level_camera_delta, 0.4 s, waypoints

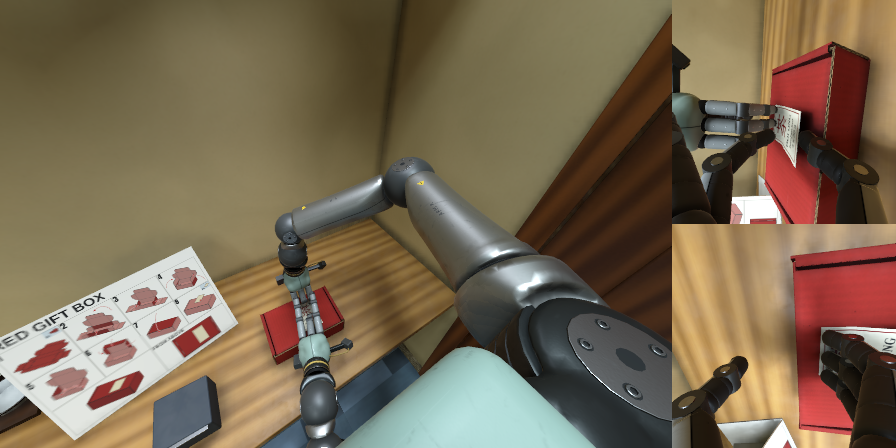R -128 678 437, -7 99 14, 47 16 -87, 76, tips 0 -47 145, 23 46 146, 0 46 146, -23 46 146. L -67 670 319, -15 43 89, 22 89 -40, 23, tips 0 24 145, 23 -102 129, 0 -17 147, -23 -101 131. Base. Camera 1550, 0 66 75, 100 0 0

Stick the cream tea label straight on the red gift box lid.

R500505500502500501499t500500500i500499501m500500500r500500501 L505496473500500500509t500508501i500500500m500500500r500498498 B500500500
